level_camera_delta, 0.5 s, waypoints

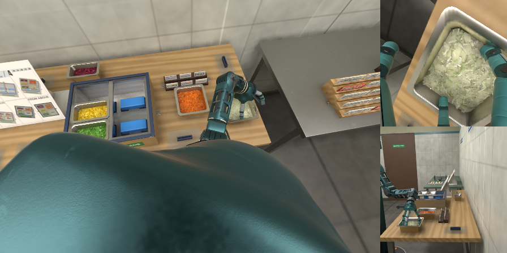R 282 713 445, 31 95 5, -94 31 -16, 135, tips 0 -84 153, 63 36 156, -62 36 156. Base. Camera 782, 0 91 41, 100 0 0

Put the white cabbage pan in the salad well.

R500465500500500500512t500500500i543525470m455525470 B500500500
